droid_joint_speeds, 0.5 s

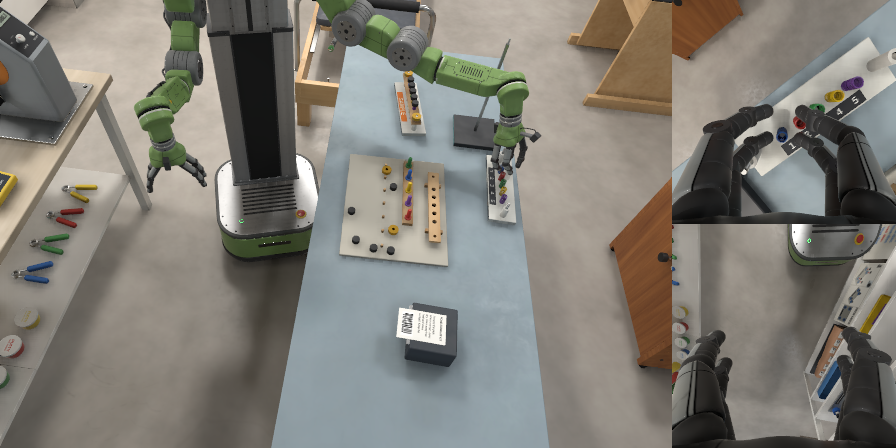R joints 11 -30 71 72 118 150 17, 423 -263 62, 0 0 -100, 0 100 0, 126, tips 18 -74 147, 18 74 147, -18 74 147, -18 -74 147. L joints 53 41 28 24 161 89 -137, 505 718 64, 29 19 -94, 54 -84 0, 24, tips 18 20 147, 18 -20 147, -18 -20 147, -18 20 147. Torso joints 686. Base. Camera 1382 -34 1143, -56 15 -82, 18 98 5

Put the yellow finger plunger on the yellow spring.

[0.00, 0.00, 0.00, 0.00, 0.00, 0.00, 0.00, 0.00, 0.000, 0.000, 0.000, 0.000, 0.000, 0.000, 0.000, 0.000, 0.000, 0.000, 0.000, 0.000, -0.25, -0.77, 0.74, 0.46, -0.36, 0.53, 0.16, 0.84, 0.000, -0.003, 0.000, 0.000, 0.005, 0.000, 0.000, 0.006, 0.000, 0.000, -0.003, 0.000, 0.000, 0.000, 0.000, 0.000]
